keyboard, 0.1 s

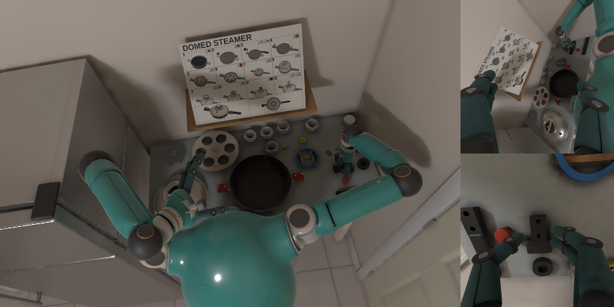R 330 1283 693, 0 100 0, -10 0 99, 42, tips 0 -30 146, 12 29 147, -12 29 147. L -143 744 369, 47 45 76, 37 68 -64, 126, tips 0 75 145, 12 -74 147, -12 -74 147. Base. Camera 2178, -10 85 52, 99 12 0

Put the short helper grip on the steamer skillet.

R> x1
